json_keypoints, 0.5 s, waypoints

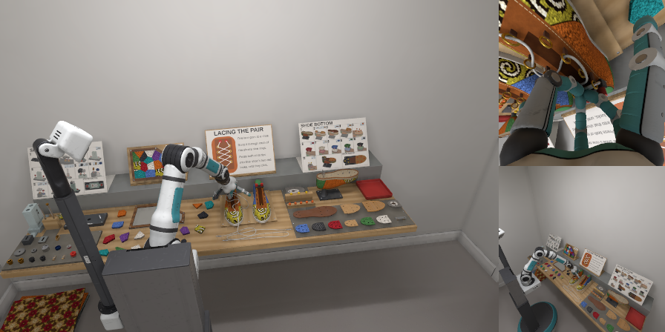R 646 -280 127, 48 -20 -86, 86 -9 50, 1, tips 0 -9 133, 101 -33 138, 7 7 134, -5 4 133, -101 -33 139. Base. Camera -833 -279 1203, 85 -6 -53, -10 -99 -5
{"arm": {"points": [589.3, -255.9, 230.1, 637.5, -279.4, 122.3, 655.4, -281.3, 132.7], "thumb": [0.0, -8.8, 132.6], "index": [101.1, -33.0, 138.4], "middle": [6.7, 7.4, 134.3], "ring": [-5.1, 3.7, 132.8], "little": [-101.0, -33.2, 138.7]}, "base": [0.0, 0.0, 0.000]}

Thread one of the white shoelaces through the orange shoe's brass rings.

{"arm": {"points": [585.9, -264.3, 227.5, 640.9, -275.8, 121.0, 657.8, -276.7, 131.7], "thumb": [0.0, -6.6, 130.7], "index": [100.6, -33.2, 138.9], "middle": [2.9, 3.8, 131.3], "ring": [-2.1, 2.0, 130.2], "little": [-100.9, -33.3, 138.8]}}
